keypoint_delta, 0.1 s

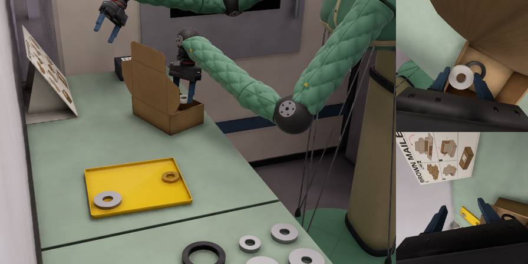R -362 594 1941, -35 68 -64, 53 71 47, 71. L -49 752 1695, -10 98 -14, -82 0 57, 55. Base. Camera 875, 0 47 88, 100 -1 0

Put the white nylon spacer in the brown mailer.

R500500500 L461500534505500495490501505 B500500500
